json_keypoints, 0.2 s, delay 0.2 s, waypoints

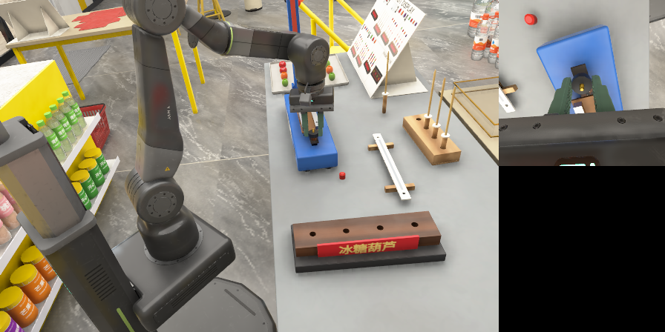R 477 -173 96, 0 0 -100, -56 83 0, 27. Base. Camera -206 -726 664, 50 63 -60, 70 -70 -15
{"arm": {"points": [477.3, -173.8, 215.6, 490.4, -192.9, 95.5, 464.0, -154.1, 95.7]}, "base": [0.0, 0.0, 0.000]}

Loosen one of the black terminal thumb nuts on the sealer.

{"arm": {"points": [478.0, -174.1, 215.5, 484.6, -181.2, 95.5, 471.2, -166.4, 95.6]}, "base": [0.2, 0.4, 0.000]}
